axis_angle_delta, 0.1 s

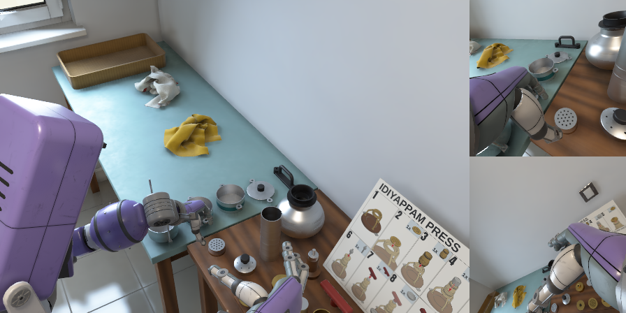R 423 -42 1314, -8 97 -23, 100 7 -5, 96, tips 15 -12 123, 21 106 124, 4 106 125, -13 107 122. L 443 405 897, 30 -15 -94, -51 -86 -2, 39, tips 15 -9 125, 15 -84 125, 6 -44 74, -10 -40 66. Camera 278 -441 1855, 22 75 -63, 96 -30 -1

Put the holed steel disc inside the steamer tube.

left position: 0.6 -0.3 -0.8; gripper: 3.9; thumb: 0.0 0.1 0.0; index: 0.0 0.0 0.0; middle: 0.0 0.1 0.0; ring: 0.0 0.0 -0.1
